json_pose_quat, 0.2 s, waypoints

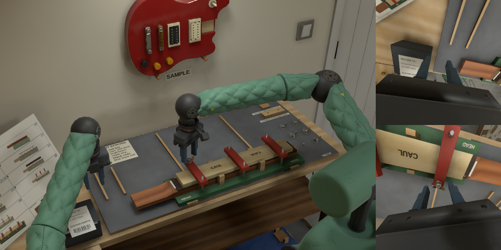R 681 163 119, 0 0 -100, -43 90 0, 46. L 677 508 134, 0 0 -100, -1 -100 0, 38. Base. Camera -478 721 1150, 74 -35 -57, -44 -90 -1
{"right": {"position": [0.681, 0.163, 0.119], "rotation": [0.001, -0.221, 0.975, -0.002], "gripper": 0.046}, "left": {"position": [0.677, 0.508, 0.134], "rotation": [0.002, 1.000, -0.005, 0.000], "gripper": 0.038}, "base": [0.000, 0.000, 0.000]}

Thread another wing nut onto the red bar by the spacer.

{"right": {"position": [0.682, 0.162, 0.122]}, "left": {"rotation": [0.001, 1.000, -0.005, 0.000]}}
